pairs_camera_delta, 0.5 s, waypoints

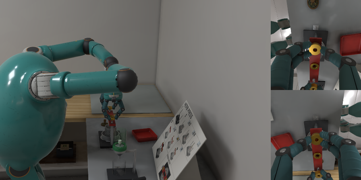R -111 130 1764, -5 94 33, -99 0 -15, 17, tips 0 -18 145, 12 16 145, -12 16 146. L -132 88 1902, -4 95 32, 99 0 15, 17, tips 0 17 145, 12 -18 146, -12 -16 145. Base. Camera 1655, 5 -95 -32

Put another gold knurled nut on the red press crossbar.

R: position x=-1 y=+10 z=+3 grip=-15 thumb thumb_x=+0 thumb_y=+15 thumb_z=-6 index index_x=+0 index_y=-11 index_z=-4 middle middle_x=+0 middle_y=-12 middle_z=-5 | L: position x=+0 y=+10 z=+4 rotation rx=+0.0 ry=+0.1 rz=+0.0 grip=-15 thumb thumb_x=+0 thumb_y=-22 thumb_z=-10 index index_x=+0 index_y=+21 index_z=-9 middle middle_x=+0 middle_y=+15 middle_z=-6 | base forward=+0 left=+0 turn_left=+0.0
